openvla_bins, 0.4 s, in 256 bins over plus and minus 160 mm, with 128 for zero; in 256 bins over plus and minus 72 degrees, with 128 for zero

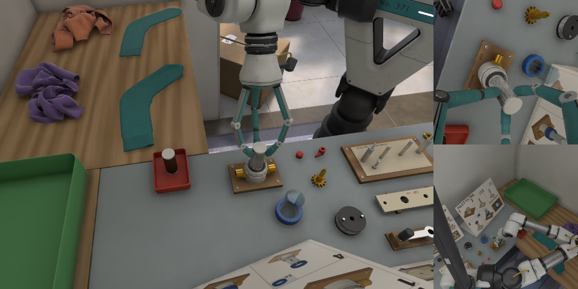R 91 11 600, 5 90 44, 5 44 -90, 25, tips 0 -17 198, 17 11 199, -18 10 199. Camera 593, -1 -61 -80

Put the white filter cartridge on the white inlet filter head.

128 133 135 128 128 128 15 128 128 128 128 128 128 129 128 128
